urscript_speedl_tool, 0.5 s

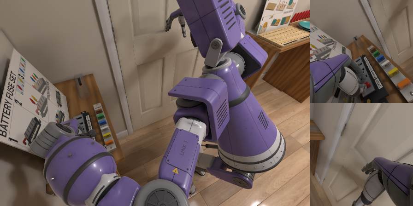R 115 366 845, 0 100 0, -77 0 63, 96, tips 15 -12 123, 21 106 124, 4 106 125, -13 107 122. L -278 522 278, -1 100 3, 46 3 -89, 8, tips 15 -36 123, 24 -59 125, 5 -59 125, -10 -43 56. Base. Camera 588, 0 75 66, 100 0 0

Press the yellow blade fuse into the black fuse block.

speedl(in_tool([0.000, 0.000, 0.000, 0.00, 0.00, 0.00]), a=5) # right
rq_move(0) # right
set_thumb([0.000, 0.000, 0.000]) # right
set_index([0.000, 0.000, 0.000]) # right
set_middle([0.000, 0.000, 0.000]) # right
set_ring([0.000, 0.000, 0.000]) # right
speedl(in_tool([0.157, 0.007, 0.020, 0.07, 0.00, 0.01]), a=5) # left
rq_move(222) # left
set_thumb([0.001, 0.004, 0.003]) # left
set_index([0.000, -0.003, 0.000]) # left
set_middle([0.001, -0.004, 0.000]) # left
set_ring([0.000, 0.006, 0.018]) # left
set_base([0.000, 0.000, 0.000])
